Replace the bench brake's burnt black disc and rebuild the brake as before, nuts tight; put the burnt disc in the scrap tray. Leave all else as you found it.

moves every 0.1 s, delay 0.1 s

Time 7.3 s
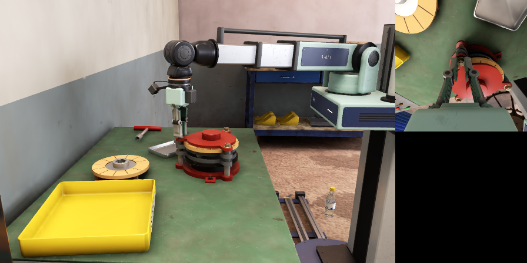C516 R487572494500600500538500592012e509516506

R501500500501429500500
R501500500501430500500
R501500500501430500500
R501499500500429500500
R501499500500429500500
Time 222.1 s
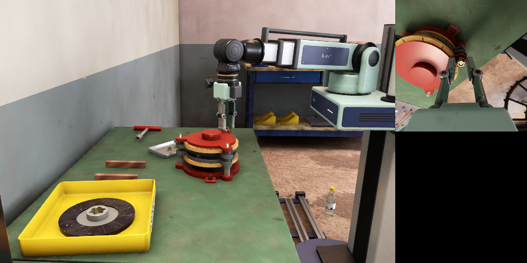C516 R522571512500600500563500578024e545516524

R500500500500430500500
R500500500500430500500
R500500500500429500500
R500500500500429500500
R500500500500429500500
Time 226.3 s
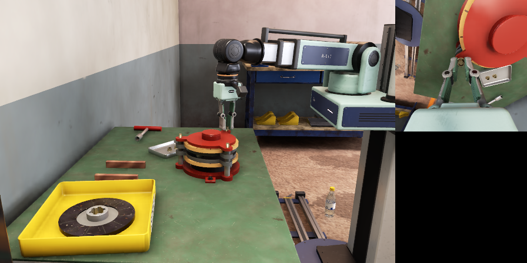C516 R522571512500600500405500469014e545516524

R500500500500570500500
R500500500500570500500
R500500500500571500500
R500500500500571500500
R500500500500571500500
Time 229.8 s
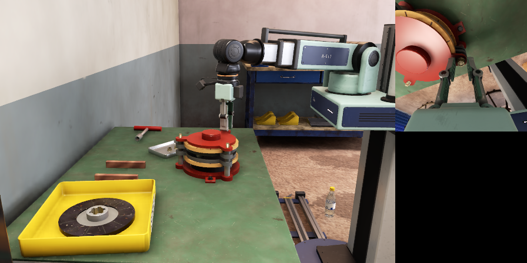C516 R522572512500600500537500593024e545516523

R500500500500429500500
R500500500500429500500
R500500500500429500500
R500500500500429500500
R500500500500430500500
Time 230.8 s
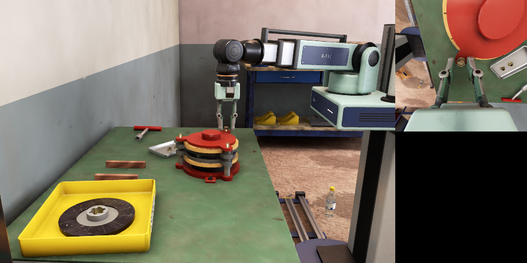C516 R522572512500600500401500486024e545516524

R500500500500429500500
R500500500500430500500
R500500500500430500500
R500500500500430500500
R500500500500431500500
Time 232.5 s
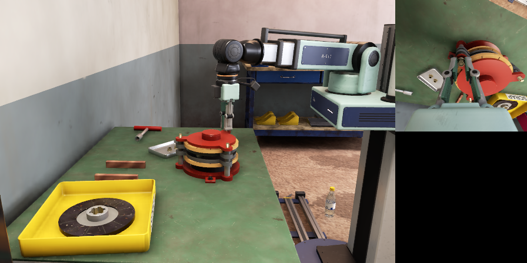C516 R522572512500600500530500405014e544516523

hold
R500500500500512500500
R500500500500534500500
R500500500500555500500
R500500500500567500500
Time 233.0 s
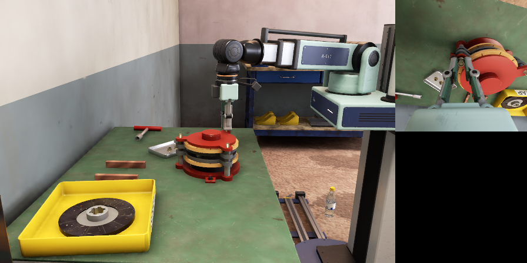C516 R522572512500600500499500400014e544516523

R500500500500570500500
R500500500500571500500
R500500500500570500500
R500500500500570500500
R500500500500570500500
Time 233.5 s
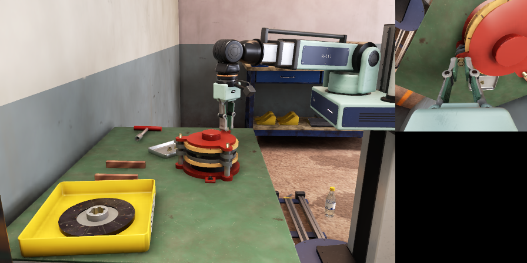C516 R522572512500600500419500441014e544517524

R500500500500571500500
R500500500500571500500
R500500500500571500500
R500500500501571500500
R500500500501571500500
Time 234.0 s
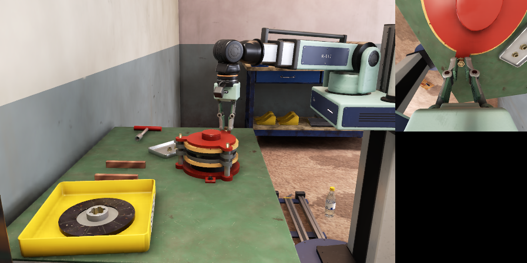C516 R522572512500600500409500540014e545517524

R500500500500571500500
R500500500500570500500
R500500500500570500500
R500500500500570500500
R500500500500571500500
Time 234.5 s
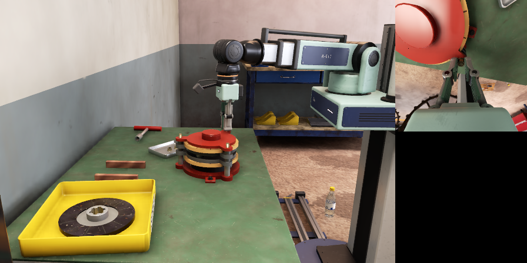C516 R522572512500600500499500600014e545517523

R500500500500571500500
R500500500500571500500
R500500500500571500500
R500500500500571500500
R500500500500571500500
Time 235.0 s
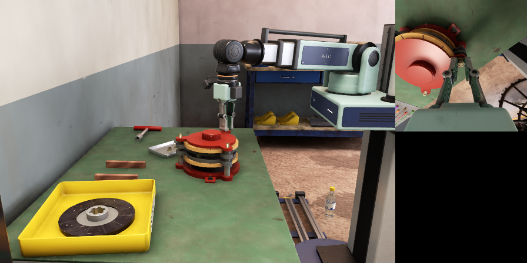C516 R522572512500600500586500551014e545517523

R500500500500570500500
R500500500500570500500
R500500500500563500500
R500500500500550500500
R500500500500532500500
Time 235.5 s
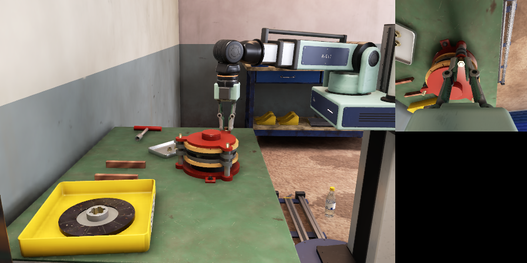C516 R522572512500600500591500459014e545517523

R500500500500516500500
R500500500500506500510
hold
hold
hold
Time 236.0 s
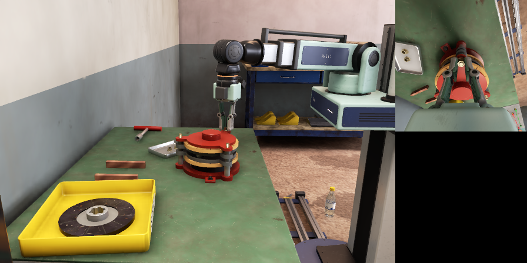C516 R522572512500600500584500446019e545517523

hold
hold
R500500500500488500500
R500500500500465500500
R500500500500445500500
R500500500500433500500
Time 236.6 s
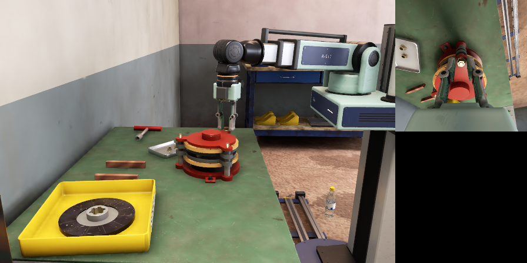C516 R522572512500600500591500458024e545517523

R500500500500430500500
R500500500500430500500
R500500500500430500500
R500500500500430500500
R500500500500429500500
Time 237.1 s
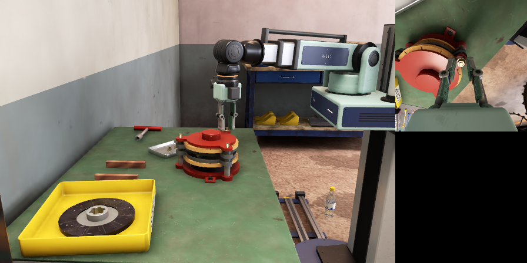C516 R522572512500600500584500554024e545517523

R500500500500429500500
R500500500500429500500
R500500500500429500500
R500500500500430500500
R500500500500430500500
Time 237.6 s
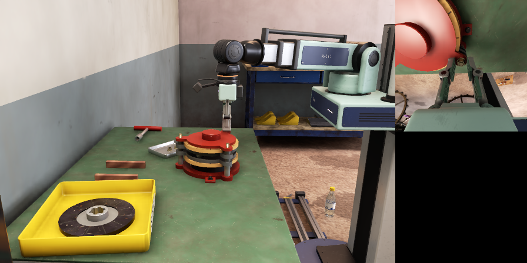C516 R522572512500600500495500600024e545517524

R500500500500430500500
R500500500500429500500
R500500500500429500500
R500500500500429500500
R500500500500429500500
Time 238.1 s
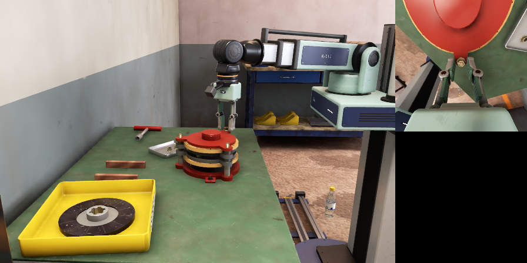C516 R522572512500600500407500537024e544517524

R500500500500429500500
R500500500500430501500
R500500500500430501500
R500500500500430500500
R500500500500429500500
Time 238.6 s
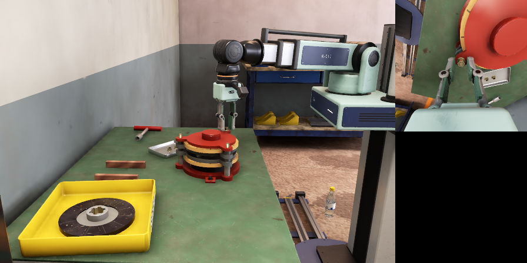C516 R522572512500600500421500439024e545517524

R500500500500429500500
R500500500500429500500
R500500500500437500500
R500500500500451500500
R500500500500468500500
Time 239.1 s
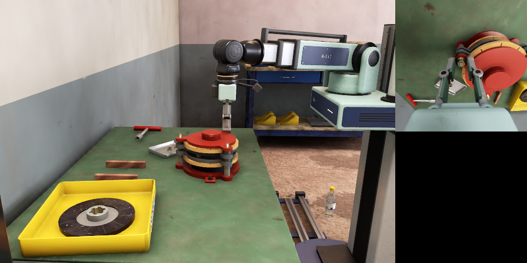C516 R522572512500600500502500400024e544517523

hold
R500500500500494500500
hold
hold
hold
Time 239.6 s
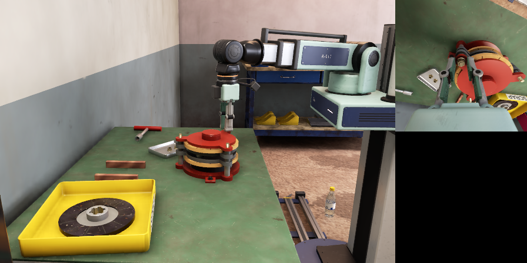C516 R522572512500600500530500405024e545517523

R500500500500500500476
hold
hold
hold
hold
hold
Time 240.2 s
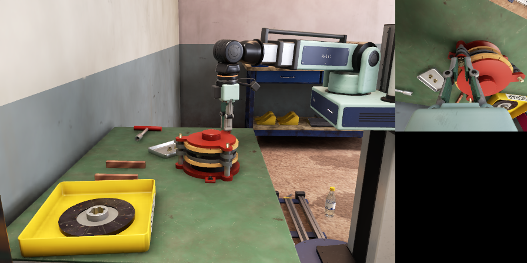C516 R522572512500600500530500405012e545517523

R500500500500512500500
R500500500500535500500
R500500500500555500500
R500500500500567500500
R500500500500569500500
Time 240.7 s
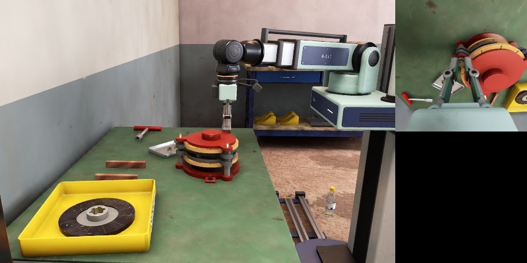C516 R522572512500600500479500402012e545517523

R500500500500570500500
R500500500500571500500
R500500500500571500500
R500500500500571500500
R500500500500570500500
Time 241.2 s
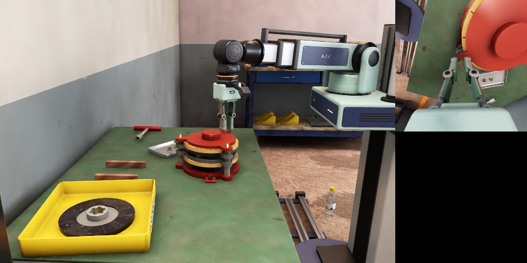C516 R522572512500600500409500459012e545517523

R500500500500571500500
R500500500500571500500
R500500500500571500500
R500500500500570500500
R500500500500570500500
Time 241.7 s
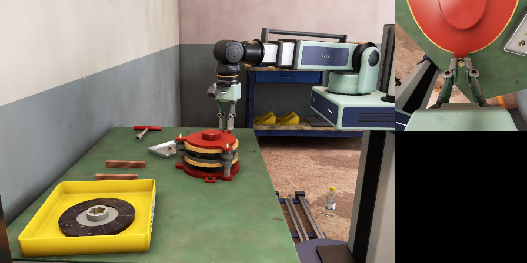C516 R522572512500600500419500559012e545517523

R500500500500571500500
R500500500500571500500
R501500500500571500500
R501500500500570500500
R501500500500570500500
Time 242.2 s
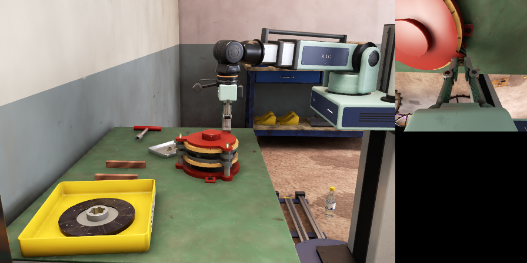C516 R522572512500600500510500600012e545517523

R501500500500571500500
R500500500500571500500
R500500500500571500500
R500500500500570500500
R500500500500571500500
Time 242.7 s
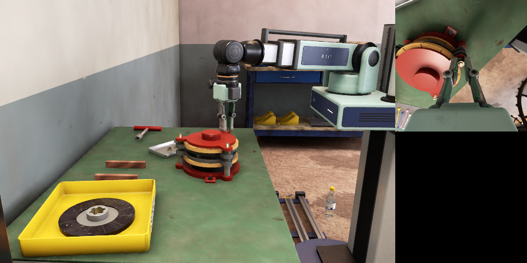C516 R522572512500600500591500542012e545517523

R500500500500571500500
R500500500500563500500
R500500500500491500500
hold
hold
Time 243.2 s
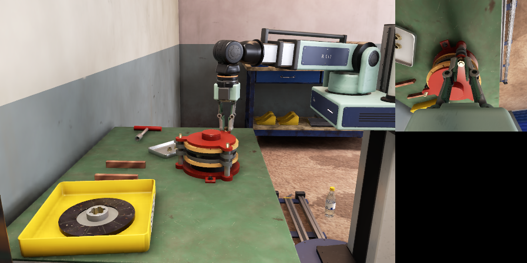C516 R522572512500600500599500485013e545517523

hold
hold
R500500500500505500500
R500500500500511500500
R500500500500512500500
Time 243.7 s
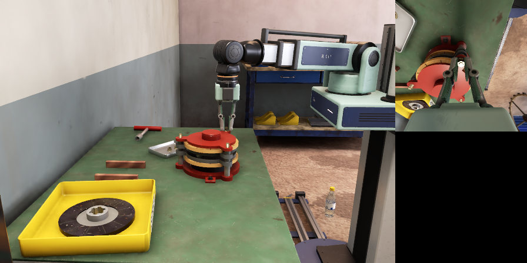C516 R522572512500600500600500496013e545517523

hold
hold
hold
R500500500500502500511
hold
hold
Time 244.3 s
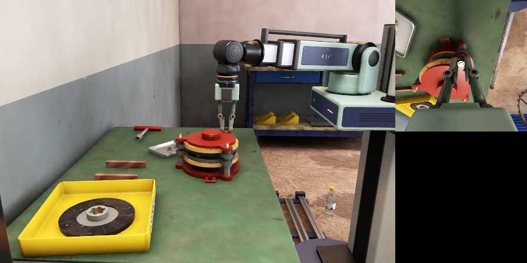C516 R522572512500600500599500488013e545517523

R500500500500501500500
hold
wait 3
R500491500
R498482501500497500500
R490475504500483500500
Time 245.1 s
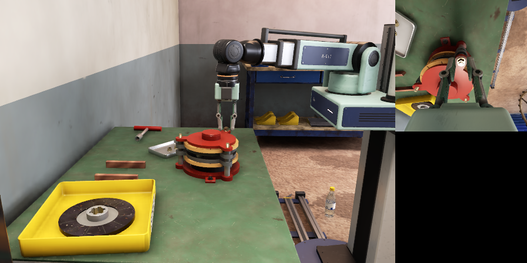C516 R522570512500600500599500488024e545515523

R478475508500466500500
R462483514500451500500
R449491519500445500500
R442498522500442500500
R439500523500442500500
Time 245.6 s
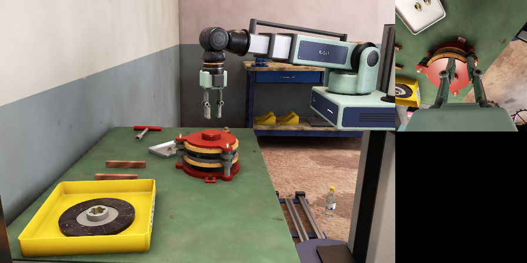C516 R509563517500600500590500543024e534509526

R439501522500441500500
R441504522500441500500
R447511520500439500500
R455520517500439501500
R465532513500438501500
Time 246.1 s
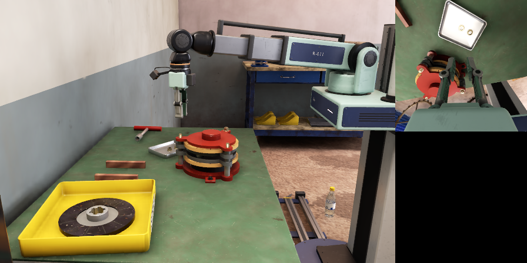C516 R484565526501600499525500597024e510510533

R475542509500439501500
R485548506501443501500
R493548503501449501500
R498540501500461500500
R500529500500472500500
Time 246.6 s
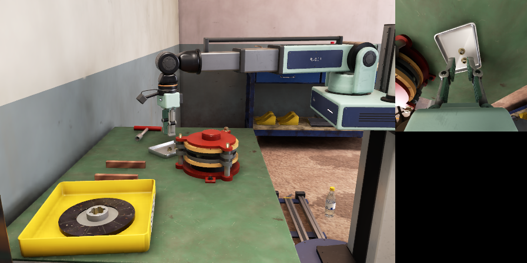C516 R475585530500600500440500580024e500528536

R500516500500485500500
hold
R500501500500498500500
R500500500
hold
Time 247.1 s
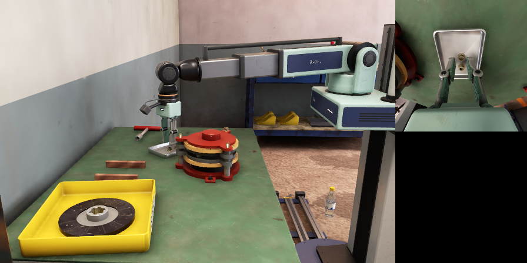C516 R475589530500600500430500571024e500531536

R500501500
R500506501500501500500
R501512501500502500500
R501515501
R501514501
R500509500
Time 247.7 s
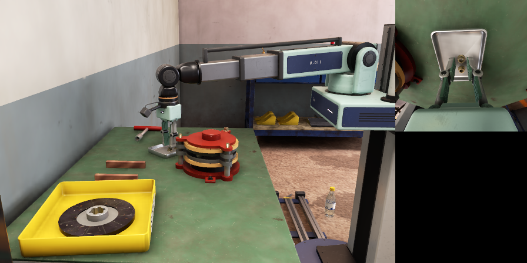C516 R476592530500600500431500572024e500534536

hold
R500501500
R500500500500500500476
hold
hold
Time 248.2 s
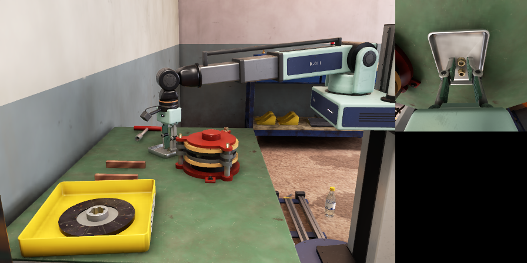C516 R476595530500600500431500572024e500536536

R500500500
hold
hold
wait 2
R500493500
R500484500500498500500
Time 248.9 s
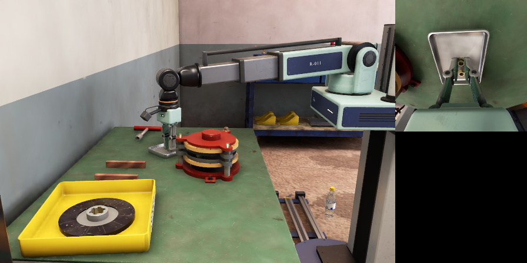C516 R476594530500600500431500572012e500536536

R500469500500487500500
R501457500500472500500
R502445497500457500500
R505440494500447500500
R512444484500441500500
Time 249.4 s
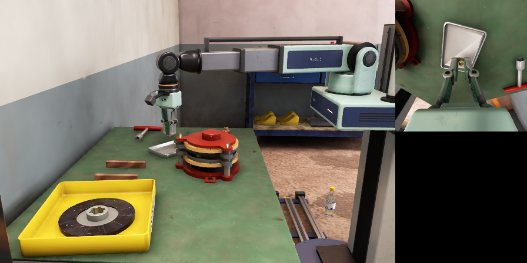C516 R476578530500600500411500545012e500524536

R519453475500438500500
R529468463500438500500
R535480454500439500500
R540492449500442500500
R541497446500444500500
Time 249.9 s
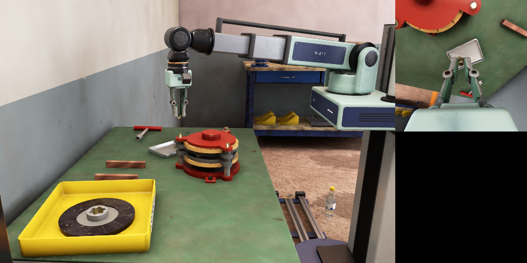C516 R486562516500600500409500458012e508508526

R542500446500445500500
R541500446499446500500
R541500446499446499500
R541500446500446499500
R542500446500446499500
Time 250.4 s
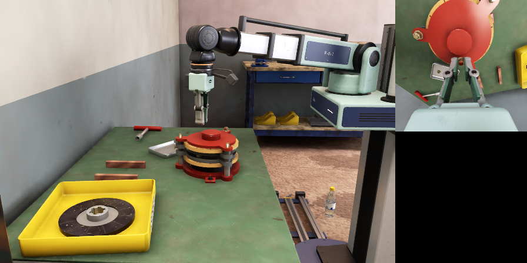C516 R504562493500600500468500405012e524508507

R540501448500447500500
R534507456499451500500
R526513466499457500500
R515517480499469499500
R507515490500481500500
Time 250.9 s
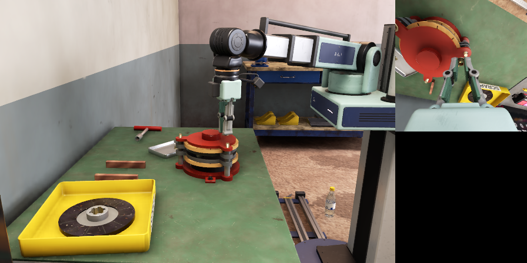C516 R519564474500600500540500408012e538510490

R502510497
R501505499500497500500
hold
hold
hold
R499501501
